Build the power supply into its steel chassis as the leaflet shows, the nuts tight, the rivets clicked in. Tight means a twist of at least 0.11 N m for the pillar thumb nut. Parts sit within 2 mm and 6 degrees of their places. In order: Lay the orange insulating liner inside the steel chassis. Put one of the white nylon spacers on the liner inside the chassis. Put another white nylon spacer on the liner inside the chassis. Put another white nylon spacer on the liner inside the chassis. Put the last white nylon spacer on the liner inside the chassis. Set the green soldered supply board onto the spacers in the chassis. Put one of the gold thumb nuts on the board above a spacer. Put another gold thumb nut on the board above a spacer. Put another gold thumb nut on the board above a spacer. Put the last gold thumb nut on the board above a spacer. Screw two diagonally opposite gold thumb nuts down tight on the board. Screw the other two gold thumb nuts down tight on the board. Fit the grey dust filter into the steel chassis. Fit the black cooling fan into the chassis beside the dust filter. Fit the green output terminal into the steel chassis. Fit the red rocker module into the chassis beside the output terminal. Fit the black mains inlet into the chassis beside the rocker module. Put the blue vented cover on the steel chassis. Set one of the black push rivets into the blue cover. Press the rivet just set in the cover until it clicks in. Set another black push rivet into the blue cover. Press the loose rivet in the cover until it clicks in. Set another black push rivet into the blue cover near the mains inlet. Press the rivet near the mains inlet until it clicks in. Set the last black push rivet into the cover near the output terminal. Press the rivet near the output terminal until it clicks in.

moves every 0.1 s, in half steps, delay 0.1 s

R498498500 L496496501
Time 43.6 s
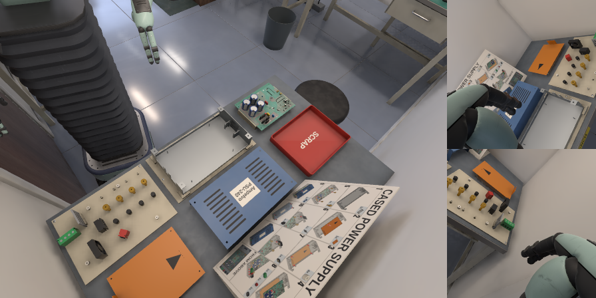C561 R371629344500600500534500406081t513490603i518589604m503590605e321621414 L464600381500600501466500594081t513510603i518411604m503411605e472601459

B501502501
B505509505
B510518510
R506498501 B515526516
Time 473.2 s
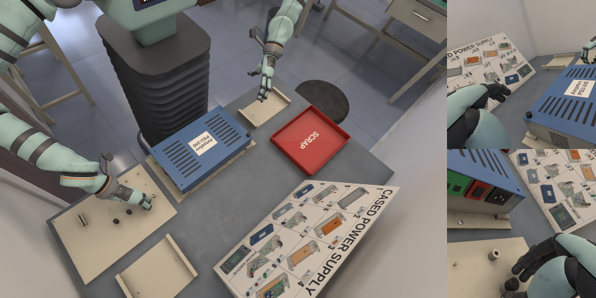C561 R454675301507600497594493466022t513522604i518557606m504557605e374597341 L541642390455586477486518597081t513531588i518390590m503389591e585569478

Rt500502500i500496499m500498500
Rt500504500i500494499m500495500
Ri500494500
Rt500504500m500495500
Rt500503500i500496500m500495500
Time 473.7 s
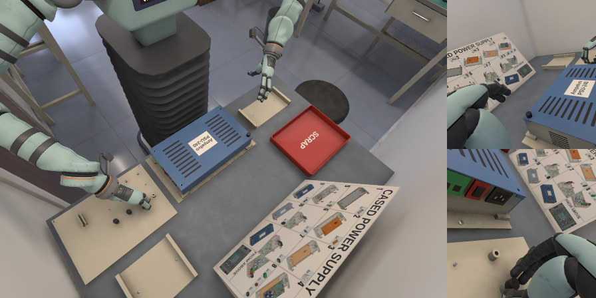C561 R454675301507600497594493466014t513525604i518551605m504553605e374597341 L541642390455586477486518597081t513531588i518390590m503389591e585569478

Rt500503500i500495500m500495500
Rt500499500i500494500m500495500
Ri500500499m500495500
Ri500501499m500495500
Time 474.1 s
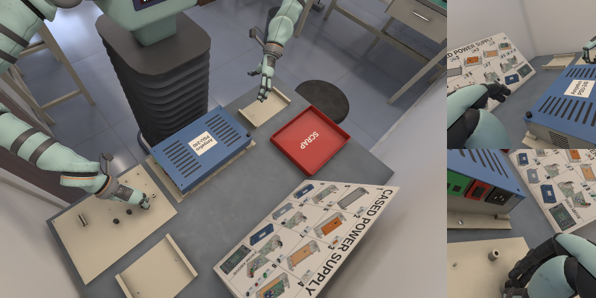C561 R454675301507600497594493466010t512525605i518548606m504547605e374597341 L541642390455586477486518597081t513531588i518390590m503389591e585569478

Rt500501500i500500499m500497500
Rt501507499i500493499m500500499
Rt501511497i499490498m500499498
Rt501509497i499492498
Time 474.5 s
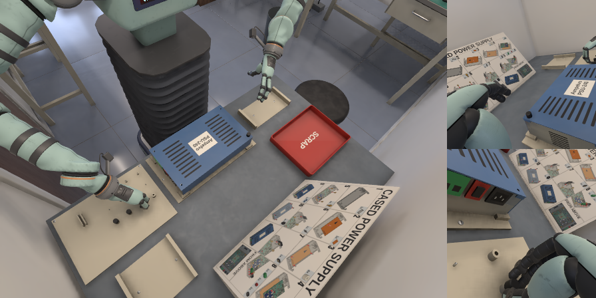C561 R454675301507600497594493466008t513526605i518548605m504545605e374597341 L541642390455586477486518597081t513531588i518390590m503389591e585569478

Rt501510497i499492497
Rm500498499
hold
hold
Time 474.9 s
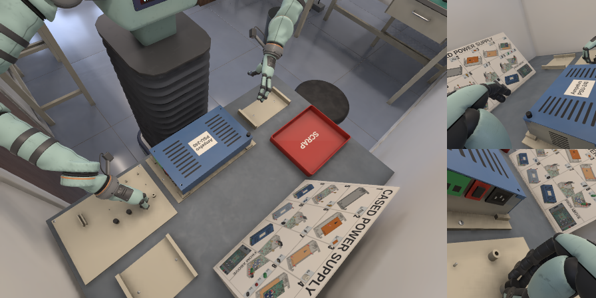C561 R454675301507600498594493466007t512526604i518547606m503545605e374597341 L541642390455586477486518597081t513531588i518390590m503389591e585569478

hold
R498492502
R498468502
R498442502
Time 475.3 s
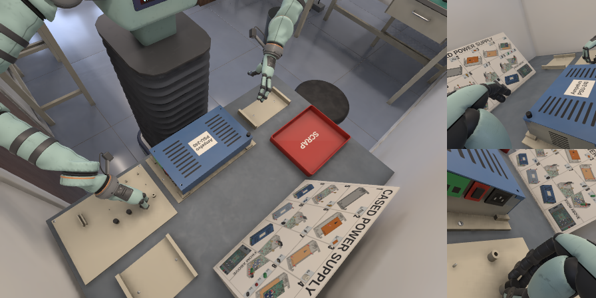C561 R454674301507600498594493466007t512526604i518547606m503545605e374597341 L541642390455586477486518597081t513531588i518390590m503389591e585569478

R501430506
R509432514
R526446538
R543462561
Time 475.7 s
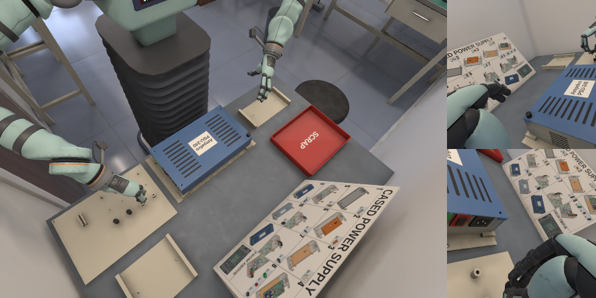C561 R455660303507600497594493466007t512526604i518547606m503545605e371588340 L541642390455586477486518597081t513531588i518390590m503389591e585569478

R552480575502500500500
R557494582t502511497i499491497
R560496584t502512496i499490496
R558496584t502513496m500497499e530570508
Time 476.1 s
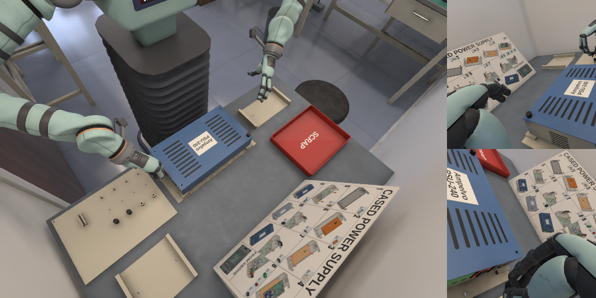C561 R468657319506600498594493466007t512527604i517547606m503545605e372593340 L541642390455586477486518597081t513531588i518390590m503389591e585569478

R558496584
R558498584i500490496
R558498584
R558498584
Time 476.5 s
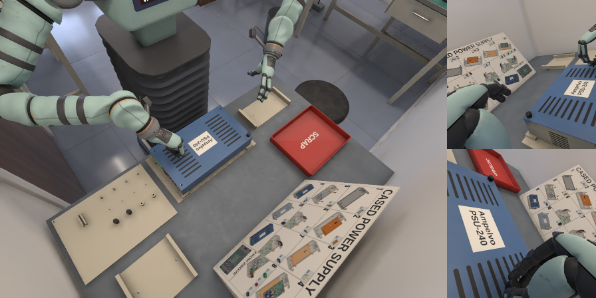C561 R481657337507600498594493465006t512527604i518546605m503545605e381608342 L541642390455586477486518597081t513531588i518390590m503389591e585569478

R558498584
R558496584
R558496584
R558498584
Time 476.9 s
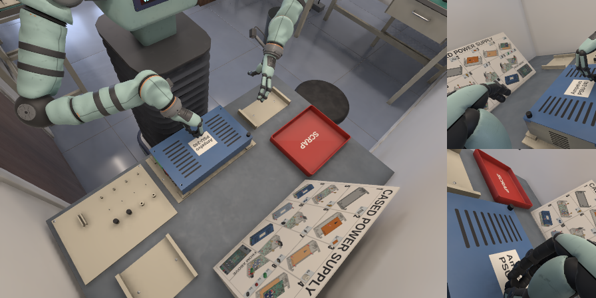C561 R494656356507600498594493465006t511527604i519546605m503545605e396623346 L541642390455586477486518597081t513531588i518390590m503389591e585569478

R556498585
R555496583
R555498583
R553500579
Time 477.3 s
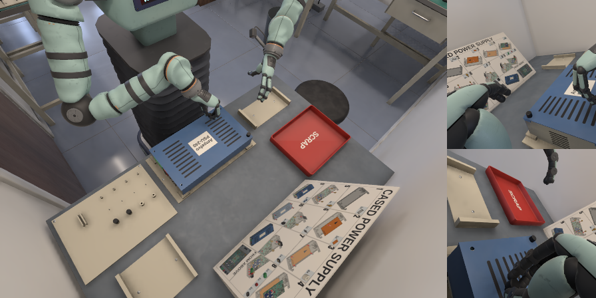C561 R509657376506600498594493465006t511527604i519546605m503545605e418636358 L541643391455586477486518597081t513531588i518390590m503389591e585569478

R538508558
R521516533
R507512513t504510497m501499499
Rt504508498i498492497m501499500
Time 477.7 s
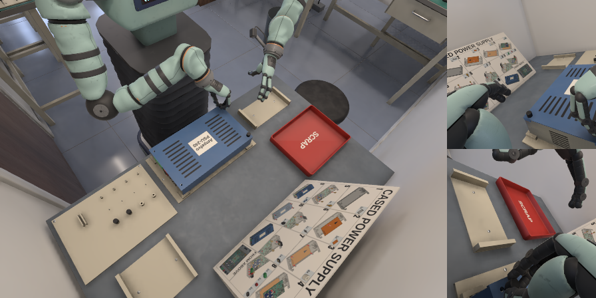C561 R515659385506600498594493465006t511527604i519546605m503545605e425639364 L541643391455586477486518597081t513531588i518390590m503389591e585569478

hold
Rm500499500
hold
hold
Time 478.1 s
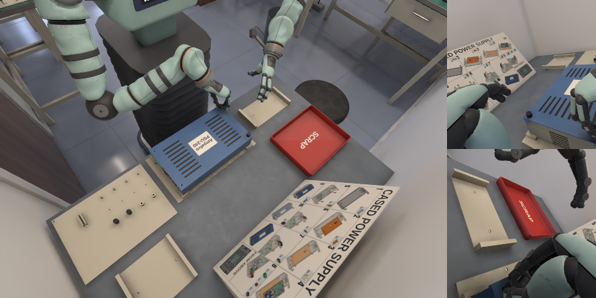C561 R515659385507600498594493466007t513526604i517547606m504545605e425639364 L541643391455586477486518597081t513531588i518390590m503389591e585569478

R496498501
Re498494492
R496498499
hold
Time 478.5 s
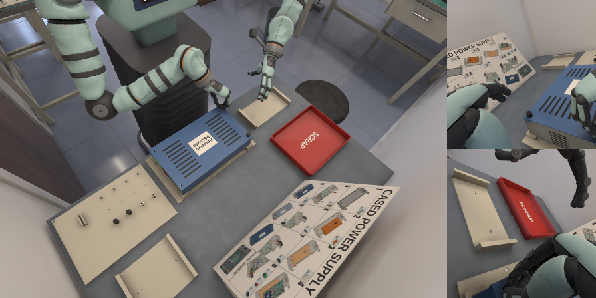C561 R515660385507600498594493466007t513526604i517547606m504545605e425638363 L541642391455586477486518597081t513531588i518390590m503389591e585569478

hold
hold
R500498502
R500498502502500498500
R500502500t501509498
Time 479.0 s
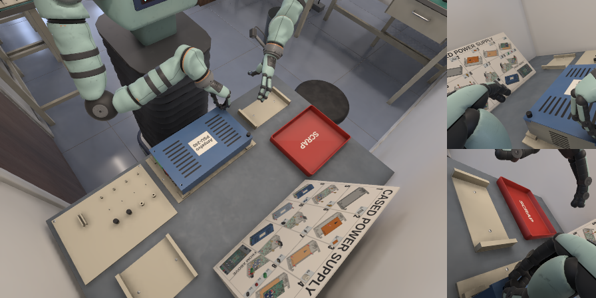C561 R515660385507600499594493466007t513526604i517547606m504545605e425638363 L541643391455586477486518597081t513531588i518390590m503389591e585569478

R498508500
R498506500
hold
hold
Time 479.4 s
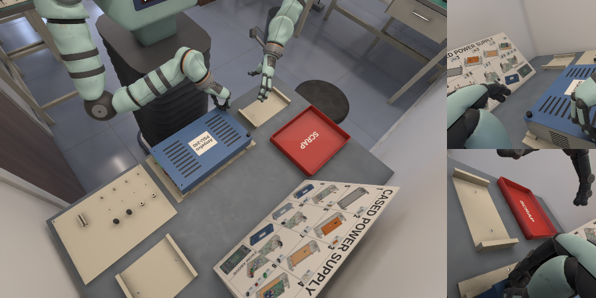C561 R516661385508600499594493466007t512526604i517547606m504545605e425638363 L541643391455586477486518597081t513531588i518390590m503389591e585569478

hold
R496498501t501505499i500495499
R496500501t501500500i500499500m500499500
Rt500499500i500501500m500501500
R498498500500498500500t500498500i500501499m500502500
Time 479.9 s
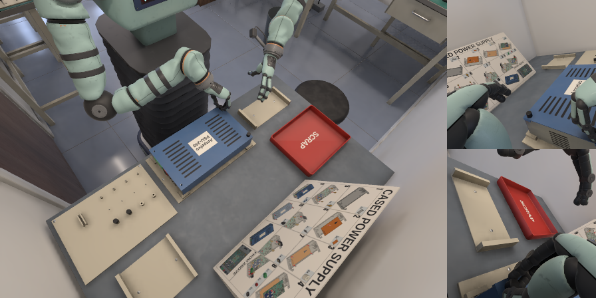C561 R516662385508600499594493465008t512526605i517548606m504545605e425638363 L541643391455586477486518597081t513531588i518390590m503389591e585569478

Rt500498500i500502500m500503500
R498498500500498500500t500497500i500503500m500504500
Rt500493500i500510500m500510500
R498494500t500492500i500508500
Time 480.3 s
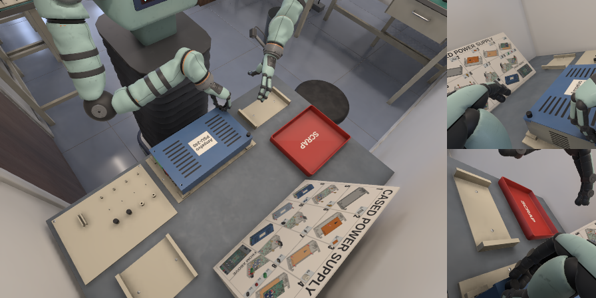C561 R516662385507600499594493467013t512524605i517550606m504549605e425638362 L541642391455586477486518597081t513531588i518390590m503389591e585569478

R496484501500502498500t500492500
R500474500500502500500t500499500
R515482493500502508500t500503500i500500499
R530494488501502514500t500505500
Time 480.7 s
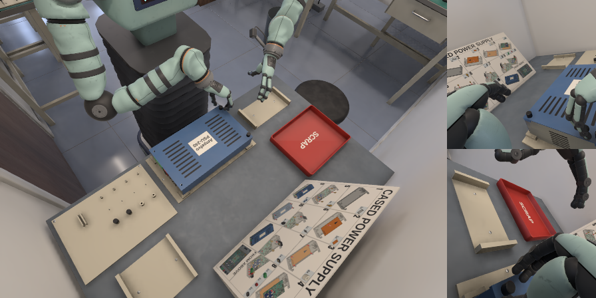C561 R516659384506600499594494466028t512517605i517558606m504557605e428638363 L541642391455586477486518597081t513531588i518390590m503389591e585569478

R523504491502500512500
R505508497
R496512501
R494516501t500503500
